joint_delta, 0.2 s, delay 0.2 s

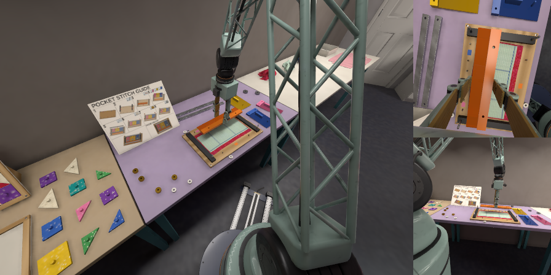R joints 5 34 113 1 32 60, 731 -56 111, 2 0 -100, -91 -42 -2, 66. Torso joints 37. Base. Head -13 48. Camera 57 192 705, 66 -15 -74, -23 -97 0

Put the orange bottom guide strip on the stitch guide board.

R536463609493441471490
